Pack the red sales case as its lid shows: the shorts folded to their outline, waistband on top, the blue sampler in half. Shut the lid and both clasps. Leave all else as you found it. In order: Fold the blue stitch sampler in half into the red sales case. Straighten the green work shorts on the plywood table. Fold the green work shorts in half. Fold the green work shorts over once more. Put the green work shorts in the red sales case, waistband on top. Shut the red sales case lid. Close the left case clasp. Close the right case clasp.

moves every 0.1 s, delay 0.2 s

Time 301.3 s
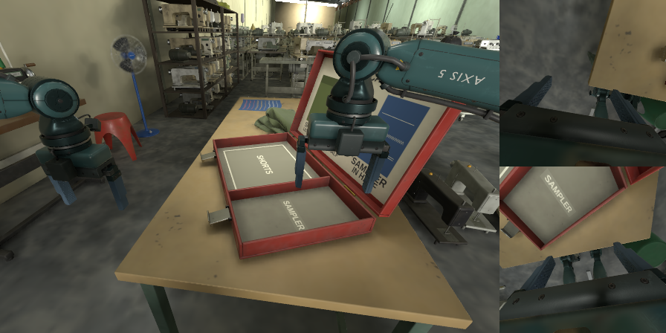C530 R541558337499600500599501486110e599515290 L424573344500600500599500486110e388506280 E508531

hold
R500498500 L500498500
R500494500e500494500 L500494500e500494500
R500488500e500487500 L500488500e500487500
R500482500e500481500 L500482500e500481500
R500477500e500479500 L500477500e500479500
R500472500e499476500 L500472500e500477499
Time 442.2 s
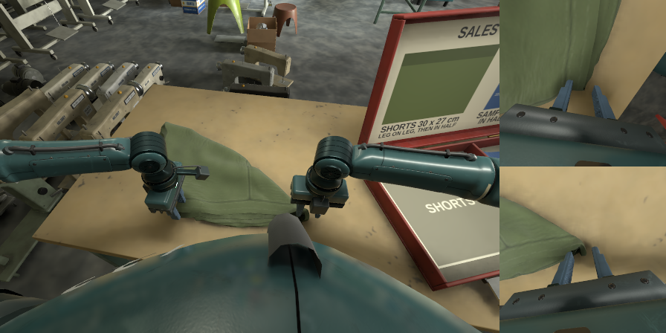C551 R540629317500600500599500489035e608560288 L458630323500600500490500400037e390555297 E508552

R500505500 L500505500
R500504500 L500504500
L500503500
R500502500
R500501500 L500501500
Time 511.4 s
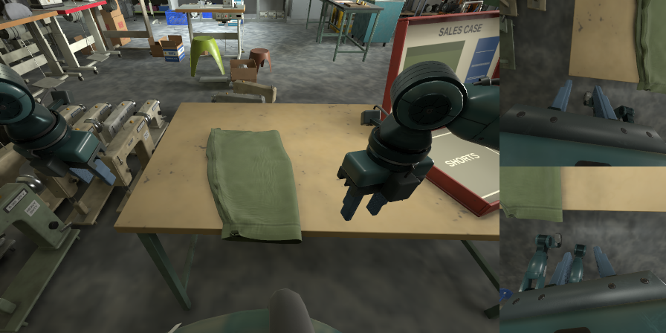C541 R552580313500600500598500522041e619539281 L427580335503597526599500488040e373541269 E508542

B463479527
B471484521
B480489514
B490495507
hold
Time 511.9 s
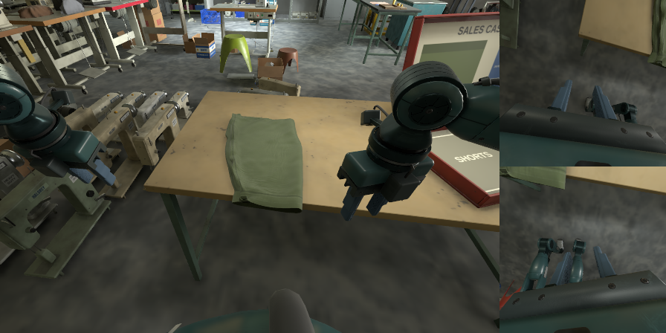C541 R552580313500600501598500522041e619539281 L427579336503596526599500488040e373541269 E508542

hold
hold
hold
hold
hold
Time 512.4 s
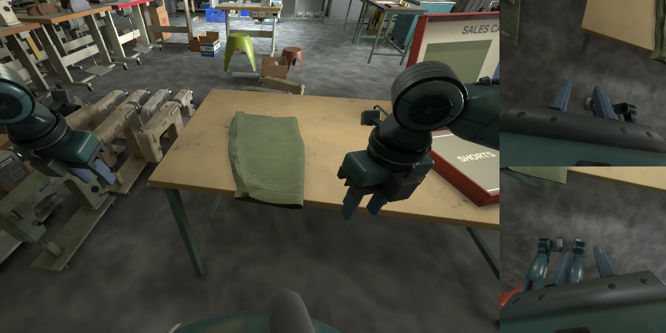C541 R552580313500600500598500522041e619539281 L427580335503597526599500488040e373541269 E508542

R500501500 L501501500
R500502501501499499500 L503502500501501501500
R499503502503497498500 L505503501503503502500
R499504503504496497500 L507504501504505503500
R498506504505495496500 L510506502505506504500
R498508505506494495500 L513508502506507505500
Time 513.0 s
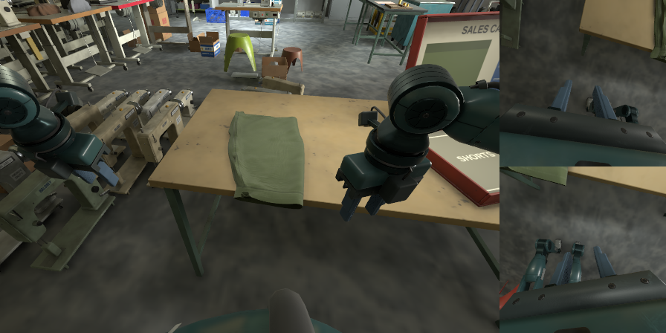C541 R552581314502600503597498524041e619539281 L428580336502596529599502485040e374541269 E508542

R498510506507493494500 L515510503507508507500
R498511507508492493500 L517511503508510508503
R496512507509491493500 L520512503509511508500
R496513507510491493500 L521512503509511508500
R497513508510491492500 L521512503509511508500
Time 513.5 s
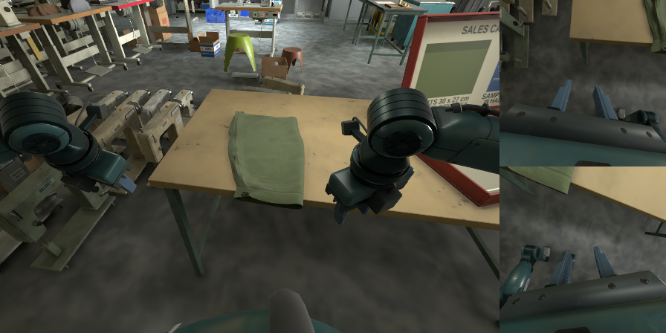C541 R551586317511598516592484535041e616540284 L436585337496591541594517471043e375545274 E508542

R497512508510491492503 L521511504510512508500
R496511508510490492500 L520511504510512508500
R496511508510490492500 L521511503510511508500
R496512508509491492500 L521512503510511508500
R496512507509491492500 L521512503509511508500
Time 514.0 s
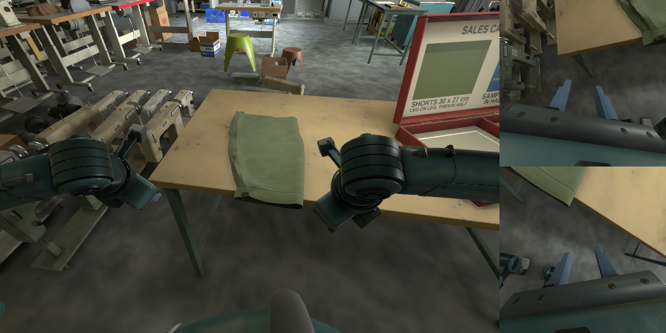C541 R549592321520591537581463546044e612542287 L447592339493582557583537457043e380554281 E508542

R496512507510490492500 L521511504509511508500
R496512508510490493500 L522511503510512508503
R495511508510491493500 L522511503510512508500
R495511507510491492503 L522511503510511508500
R495511507509490492500 L522511503510511508500
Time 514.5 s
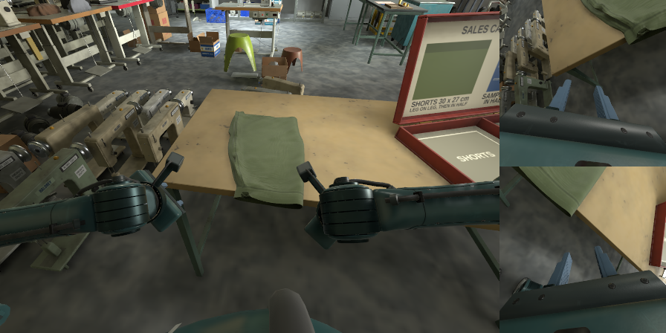C541 R547599326524579556566444550044e608545290 L459598341496569572565557450046e387563287 E508542

R496511507509490492500e491502506 L522511503510511509500e512512508
R495511507510491492500 L522511503510511509500
R495511508510491493500 L522511503510512508500
R495511507509491493500 L522511502509512508500
R495510507509490492500 L522511501509511508503
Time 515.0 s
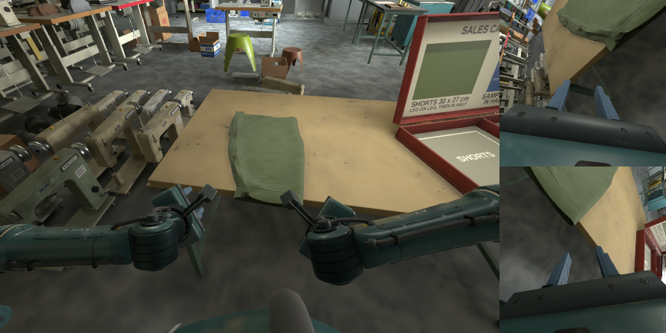C541 R544605329523564573547427549047e603547294 L471604343502554584544575451046e394571291 E508542

R494511507510490492500 L522511502510511508500
R494511507510491492500 L523511502510512508500
R494511506510491492500 L523511501509512508500
R494510506509490492503 L523512501509511508500
R494510506509490493500e497514498 L522511501509511508500e512505507
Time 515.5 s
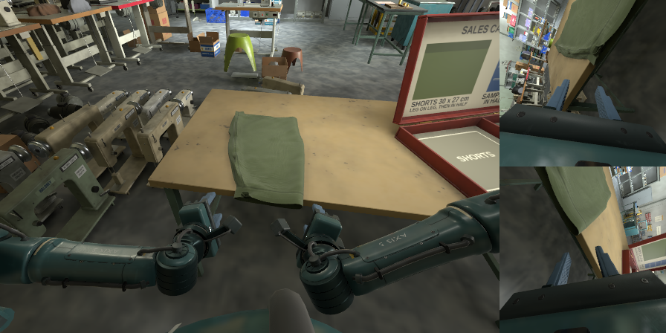C541 R541610333517546587528413541047e598551296 L483610344514540591522588458049e401578293 E508542

R494510506509491493500e501520494 L521510501509511508500
R496509505508493494500e503519493 L519509501508509507500
R496507504507494495500e503516493 L516508501506508505500
R497506503505495496500e503513494 L512506501505506504500
R497505502504496496500e503510495 L509505500504505503500
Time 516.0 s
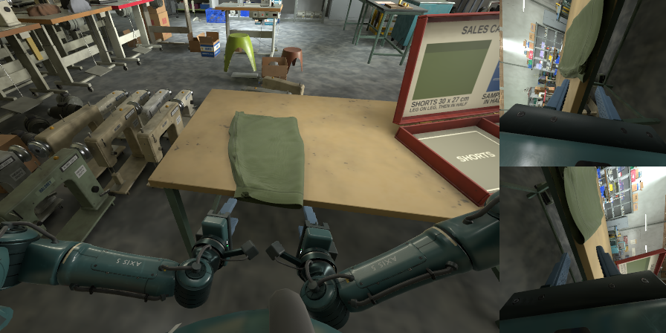C541 R538615337508530595511405529050e597558295 L494615344526528593502596471049e407581295 E508542

R498503502503497497500e503507496 L507504500503504502500
L505502500
Re502504497 L502501500501501501500
L500500500500500501500
R500501500
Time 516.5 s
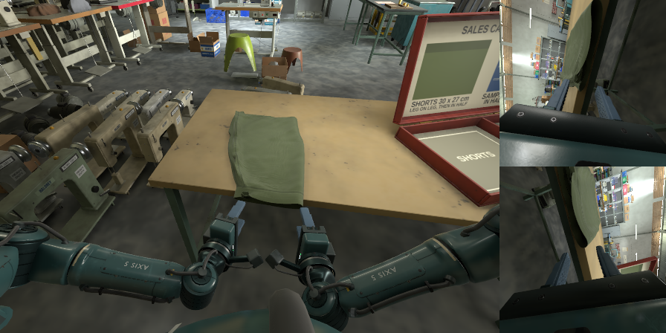C541 R537617337504524597504403524050e598563293 L498617345531524592496597476049e409582296 E508542

hold
hold
R500500502 L500501502
R499501504501500500500e502504497 L501501504
R499502506e503506496 L502501505
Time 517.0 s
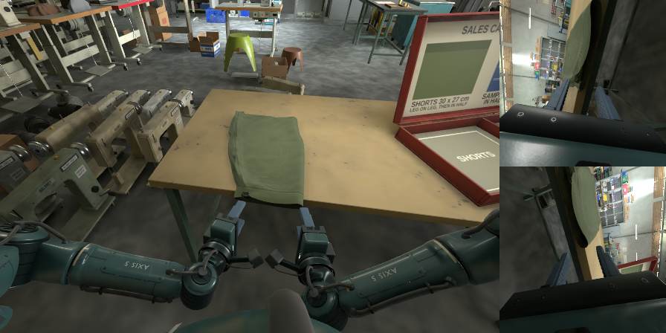C541 R537617338504524597505403524050e598564292 L498617345531524592495597476049e409582297 E508542

R499502506e503506496 L502501505501500500500
R499501506e502504497 L501502505
R499501505 L501502505
R499502505501499500500 L502501505
R499502505 L502501505
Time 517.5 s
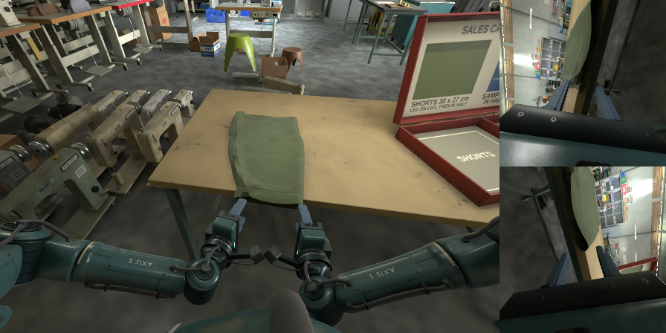C541 R536618341504524597505403523050e599567290 L499618347531523592495597477049e410582297 E508542

R499501506 L501501505
R499501506 L501501505
R499501506 L501501505501500499500
R500501505 L501501505
R500501506 L501501505
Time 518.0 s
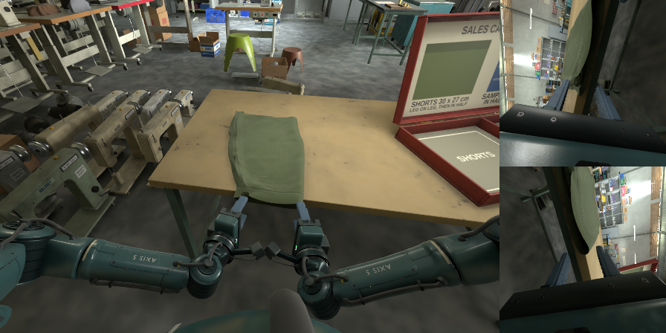C541 R536619344503523597504403523050e598567291 L500619350531523592496597477049e411582298 E508542

R500501506 L501501506
R500500506 L501501506
R500500505 L501501506
R500501506501500499500 L501501505
R500501506 L501500505
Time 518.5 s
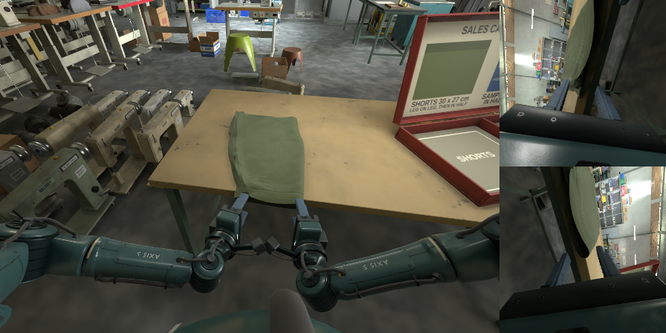C541 R536619347503523597505403523050e598567291 L500619353531522593496597478049e412582298 E508542

R500501505 L501500505
R500500505 L501501506
R500501506 L501501506
R501501506 L501500506
R501500505 L501500505
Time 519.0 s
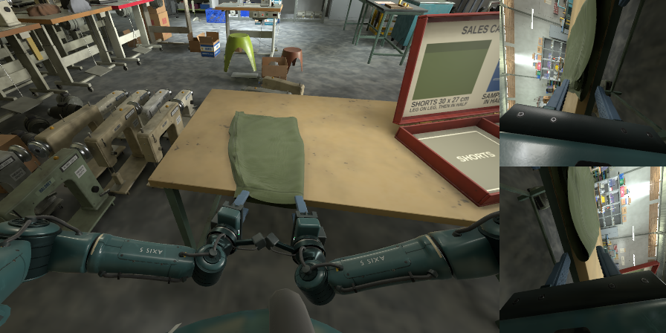C541 R536620350503522598504402522050e597567291 L501620356531522593496597478049e413582299 E508542

R501500506e499496503 L501501505
R500500506 L501501506
R500501505 L501500506
R501500505 L501500505
R501500506 L501500505
